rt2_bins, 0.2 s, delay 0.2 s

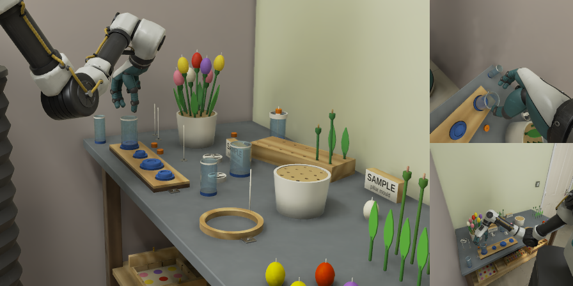R 503 -225 134, 4 -2 -100, 49 87 0, 51, tips 15 13 124, 24 80 125, 6 80 125, -10 40 66, -21 39 60. Base. Camera -976 -1005 523, 90 32 -29, 34 -94 1

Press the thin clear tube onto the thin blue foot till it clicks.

0 141 157 124 124 120 143 143 128 128 128 128 127 128 128 127 128 128 128 128 128 128 128 128 128 128
